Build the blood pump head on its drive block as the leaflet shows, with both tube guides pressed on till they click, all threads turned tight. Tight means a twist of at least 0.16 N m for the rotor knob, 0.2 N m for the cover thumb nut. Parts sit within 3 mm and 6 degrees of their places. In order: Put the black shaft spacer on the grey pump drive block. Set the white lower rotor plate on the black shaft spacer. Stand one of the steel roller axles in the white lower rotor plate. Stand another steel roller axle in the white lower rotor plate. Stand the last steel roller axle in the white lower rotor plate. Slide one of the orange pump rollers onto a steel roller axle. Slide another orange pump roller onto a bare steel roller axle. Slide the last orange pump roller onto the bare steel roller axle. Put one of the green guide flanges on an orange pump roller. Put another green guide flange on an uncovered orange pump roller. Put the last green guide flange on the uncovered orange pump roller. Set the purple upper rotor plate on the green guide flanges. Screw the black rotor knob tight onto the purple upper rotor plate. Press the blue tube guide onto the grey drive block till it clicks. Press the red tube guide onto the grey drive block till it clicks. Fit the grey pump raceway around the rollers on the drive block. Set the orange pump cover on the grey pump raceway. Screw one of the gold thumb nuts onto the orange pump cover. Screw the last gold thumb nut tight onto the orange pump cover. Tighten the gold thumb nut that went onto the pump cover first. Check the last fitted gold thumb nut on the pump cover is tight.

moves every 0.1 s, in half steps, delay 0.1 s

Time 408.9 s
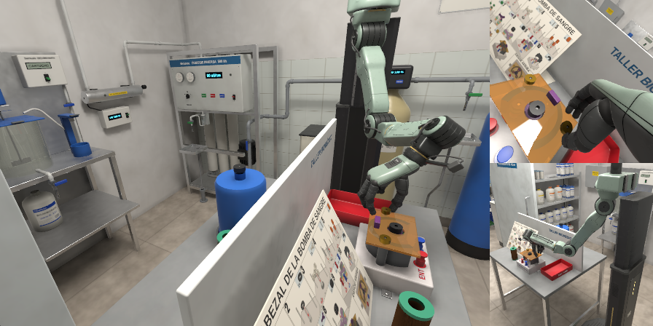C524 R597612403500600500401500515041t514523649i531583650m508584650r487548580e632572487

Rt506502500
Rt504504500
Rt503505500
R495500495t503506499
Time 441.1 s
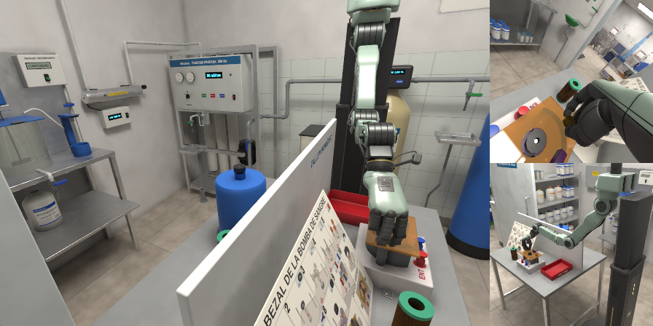C524 R583613373500600499476499403011t514540648i532572650m505568649r487552568e614566484

R502500498500548500500
R506500497500528500500
Rt516540481i493478490m498482490
R504500498502502500500
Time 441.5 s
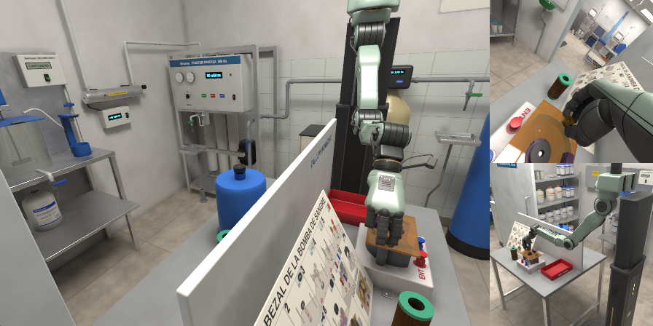C524 R583613372500600499451499413012t514540648i534571649m509570650r487552568e617567484

Rt517540481m498481490
hold
R504500500500512500500
R504502500500536500500t518540481
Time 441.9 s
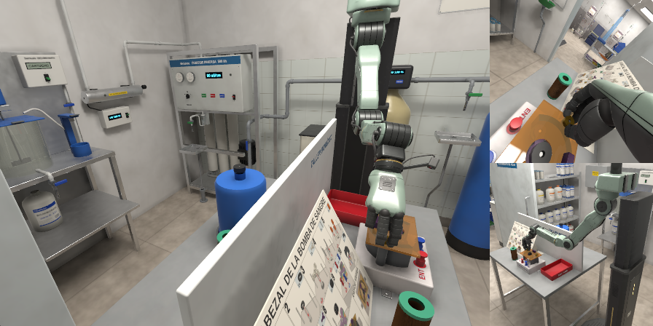C524 R583613372500600500450500413012t515540648i533571649m508571649r487552568e617567483

R504500498500552500500
R504500498500536500500
R502500498500514500500
hold
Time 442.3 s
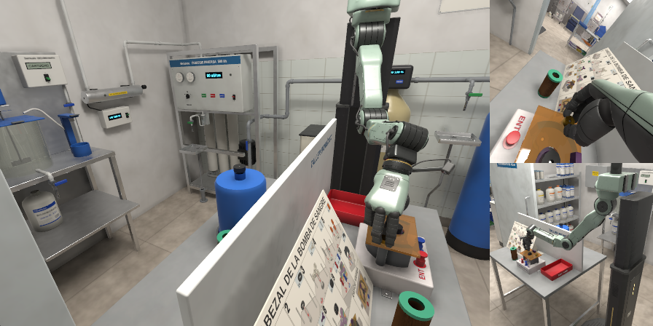C524 R583613372500600499429499429012t516540648i533571649m508572649r487552568e620565481

Rt518541480
R502500500502506500500
R502500500502524500500
R502500498500540500500
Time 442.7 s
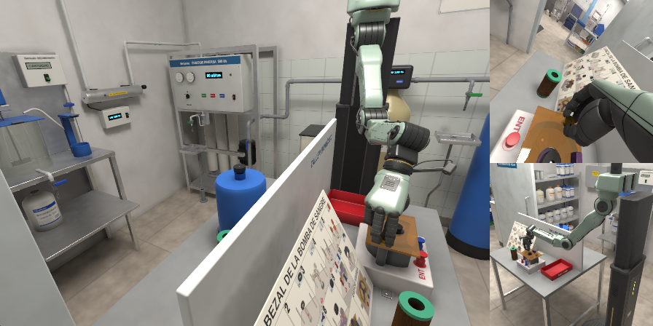C524 R583613372500600500428500431013t518540648i533571649m508571649r487552568e621565480

R502500498500530500500
hold
hold
R502500498500524498500
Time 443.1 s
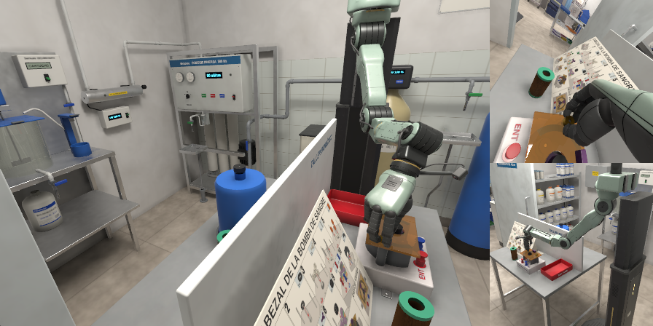C524 R583613372500600500417500445013t518540648i533571649m508572649r487552568e622563477

R502500498500542498500
R502500498500530500500
hold
R500500500t519541480i494477490
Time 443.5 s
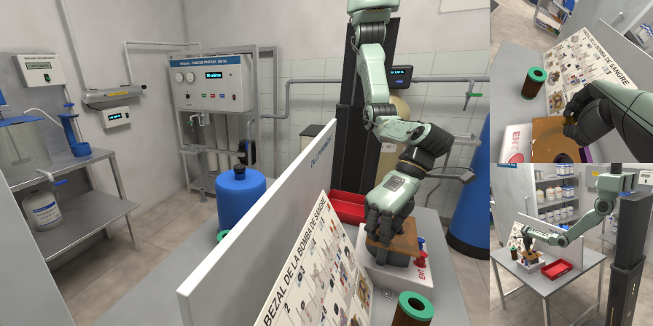C524 R583613372500600500408500461013t517540648i533571649m508572650r487552568e623559473

R500500500500504500500
hold
hold
R502500498500524500500t519541479i492477489
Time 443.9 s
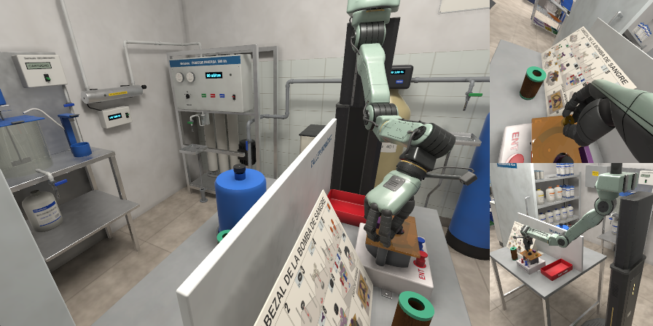C524 R583613372500600500408500462012t518540648i535569649m508572650r487552568e623559473

R502500498500542500500
R502500498500530500500
Rt506538482i489487494
R499500492500504500500
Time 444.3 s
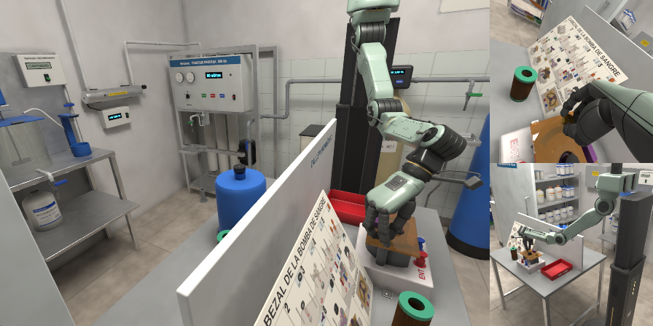C524 R584613373500600500402500479008t519542647i540568648m508568648r487552568e624555469

hold
Ri492480492m499484492
Rt508528489i496484494m499489494
R499500494500500498500t503510497i499494498m500496498
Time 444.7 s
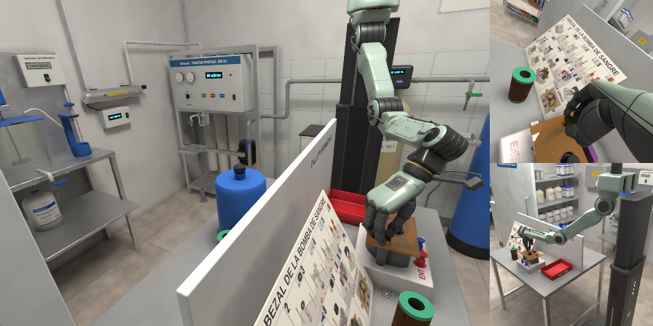C524 R583613373499600500402499481009t514542647i532574650m507567648r487552568e625554468

Rt501500500i502500500m501501500
Rt501500500i501501500
Rt501500500m501501500
Rt501500500i500501500m501501500
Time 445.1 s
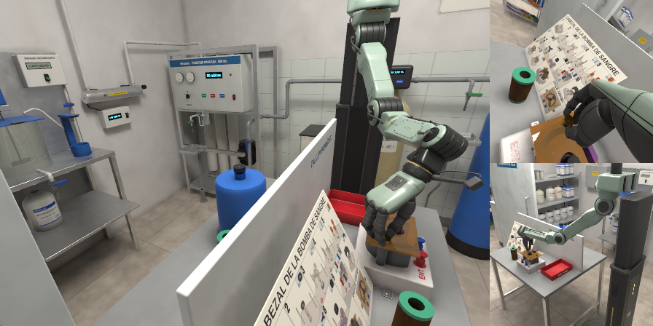C524 R583613373500600500402500481013t513540647i534575650m507569649r487552568e624554468

Rt501498499i500504500m501503500
Rt503493500i499508500m501509500r500498503
Rt505489501i500512500m501515501r500499506
Rt505490501i498509500m501516500r500499506
Rt503495501i498502500m500508501r500499507
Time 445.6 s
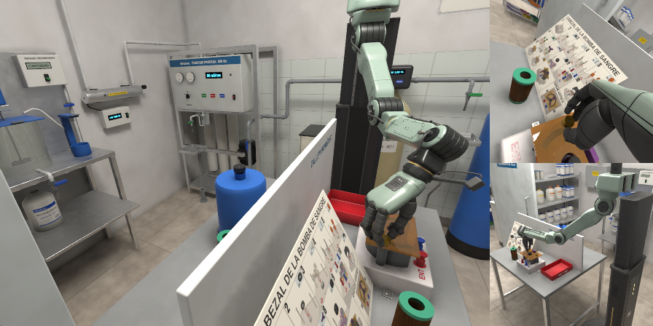C524 R583613372500600499402500481028t516533647i533582650m508578649r487550571e624554468

Ri498498500m500500501r500498505
Rr500498505
Rt501503500m500499500
Rt501512498i499496499m500496498r500500499
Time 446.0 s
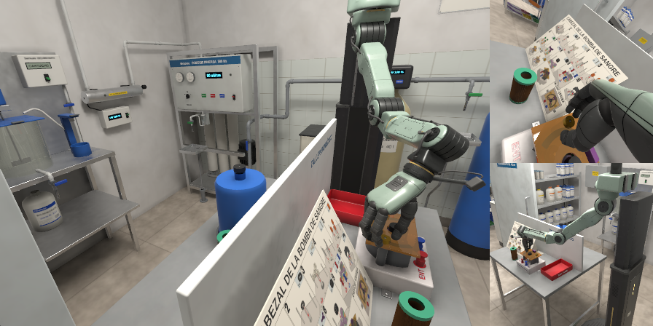C524 R584612372500600500402500481038t519528648i531584650m508585650r487549578e624553468

Rt502520495i499492498m500493497r500500496
Rt500497501i500500501m500500501r500500501
Rt499490502
Rt499487502
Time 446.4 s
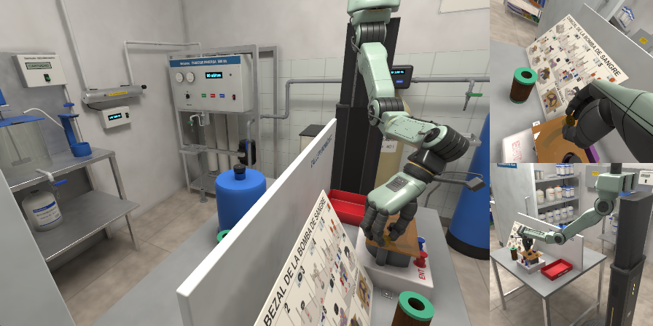C524 R584613372500600500402500481022t520538647i530579649m508580648r487548577e624554468

R500500500t500493501m500501500
R502502500500498500500m500501500
R502502502500474500500t500500501
R502502502500448500500t500501500
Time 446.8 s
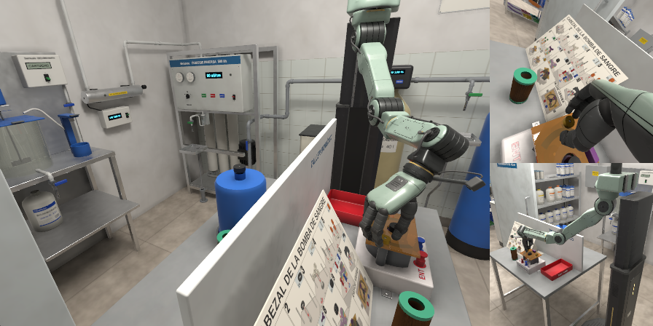C524 R584612372500600500402500480038t519527649i531583650m508583650r487548580e624554468

R500502504500436500500
R498502502500434500500
R498502502500434500500
R498502500498436500500
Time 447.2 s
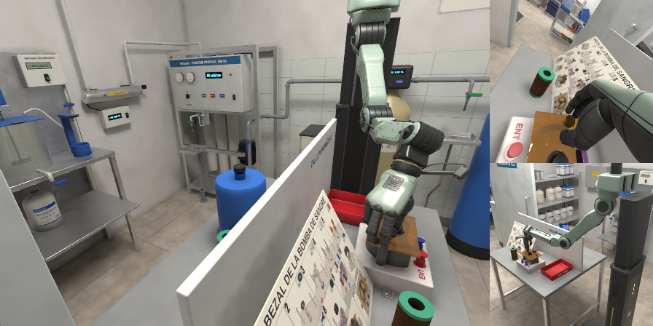C524 R584612372500600500420500440037t520528649i531583650m508584650r487548580e622563478

R498502500498438500500t500501500
R498502502500438500500
R498502502500438498500t499500500
R498502500498440498500
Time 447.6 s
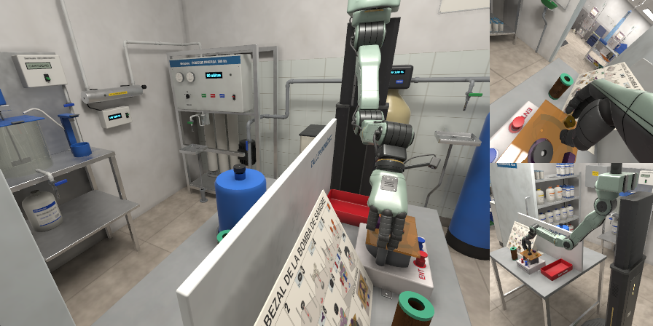C524 R584612372499600500457500410036t520529649i531583650m508584650r487548580e617567483

R498502500498440500500
R498502500500450500500
R500502500500474498500i500499499
hold
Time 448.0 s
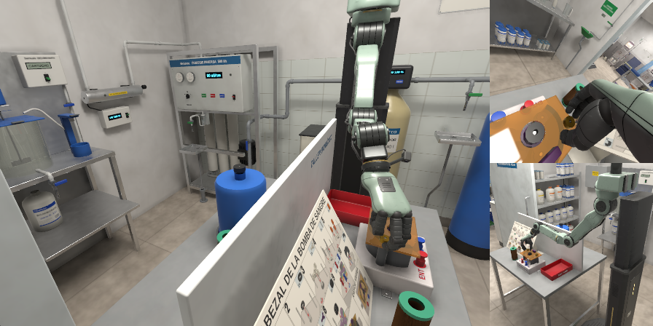C524 R583612372499600500499500400036t519529649i531584651m508584650r487548580e610564482

hold
Rt500503500i500496500m500496500
Rt501505500m500495500
Ri500496500m500494500
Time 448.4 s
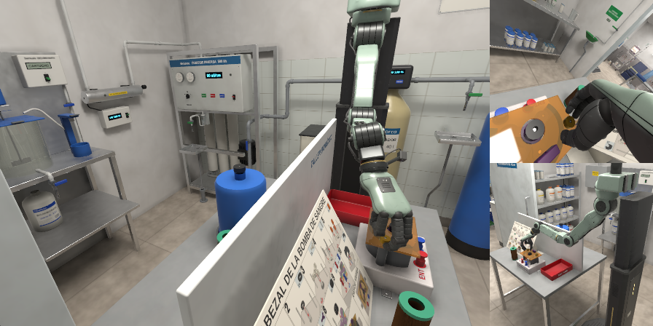C524 R583612372500600500502500400035t519529649i531583650m508583650r487548580e610564482

Rt501505500i500495500m500494500
Rt500505500m500494500
Ri500496500m500499500
Rt500505500i500495500
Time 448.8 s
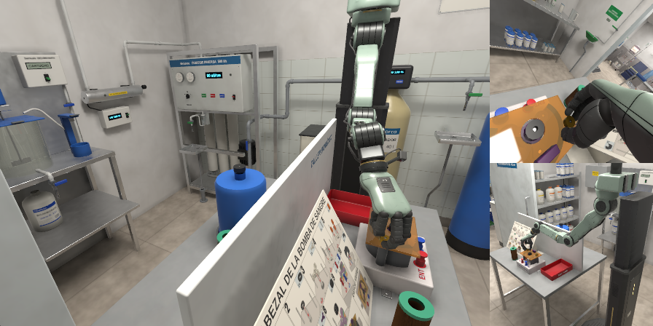C524 R583612372500600500502500400023t519534649i531576650m508576651r487548580e610564482

Rt500505500
Rt500505500i500498500
Rt501506498i499497499m500495498
Rt502522492i498489496m499488495r500500497
Rt504536485i497482493m499481492r500500496
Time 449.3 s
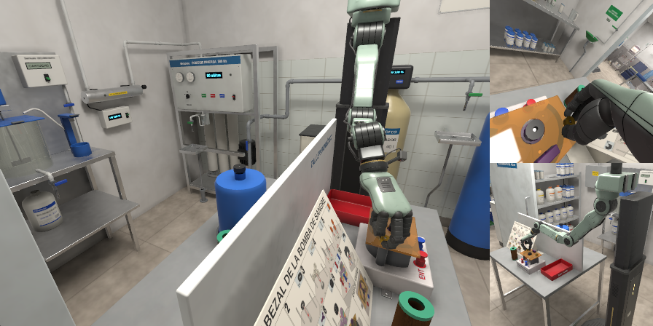C524 R583612372500600500502500400018t519538649i531574650m508577650r487548580e610564482

Rt505540481i497479491m499480490
Rm499480491r500500496
Rt504534485i497482493m499483492
Rt503531487i497484494m499484493r500500497
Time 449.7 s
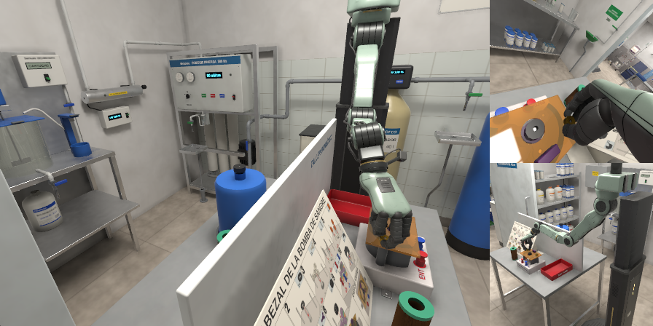C524 R583613373500600500502500400014t520541648i531572649m508574649r487548575e610564482

Rt504535484i496482493m499483492r500501497
R502500500500512500500t505539482i496480492m499481491r500501497
R502502500500536500500r500501497
R502500498500550500500r500501497
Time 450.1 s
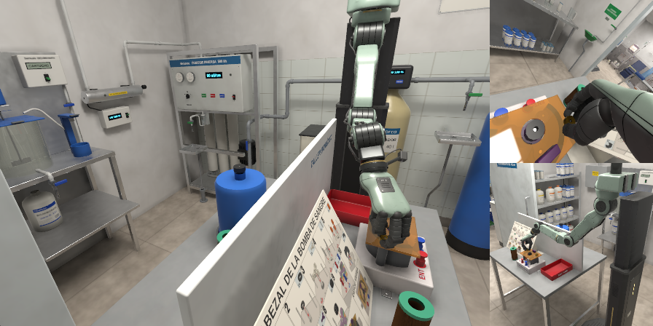C524 R583613373500600500498500400013t519541648i532572649m507574649r487549571e610565483

R502500498500534500500
R500500498
Rt511538482m500480491r500502499
hold
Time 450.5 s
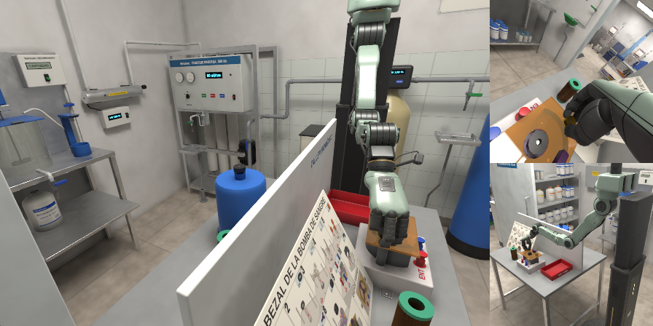C524 R584613373500600500474500403012t515541648i532569649m507574649r487550568e614566484

R500500500500506500500
R500500500500528500500
R500500498500548500500
R500500500500542502500t513539481
